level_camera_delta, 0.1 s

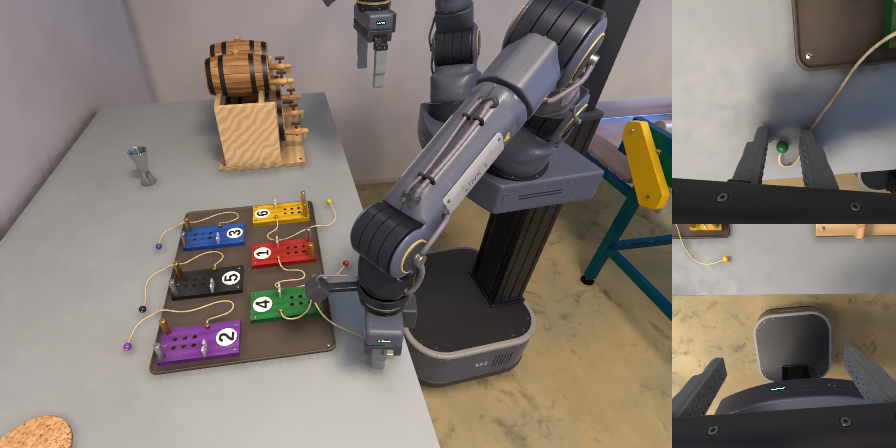R 69 288 853, 0 100 0, -22 0 98, 110. L 57 526 337, 0 100 0, 4 0 100, 28. Camera 1391, -1 64 77, 100 1 0

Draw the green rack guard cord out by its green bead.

R500500500500500500500 L500500500
